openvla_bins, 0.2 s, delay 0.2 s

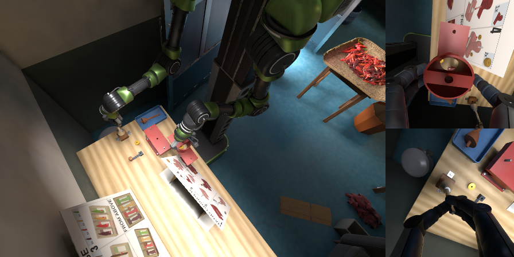R -433 -29 1064, -2 48 88, 97 22 -10, 0, tips 0 -6 144, 12 1 144, -12 9 147. L -49 68 914, -8 42 90, -77 55 -32, 73, tips 0 45 145, 12 -45 147, -12 -45 147. Base. Camera 1963, 8 -42 -91

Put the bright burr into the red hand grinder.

153 127 116 128 128 128 0 128 128 128 128 128 128 128 128 128 128 128 128 128 128 128 118 128 128 128 128 128 128 128 128 128 128 128 128
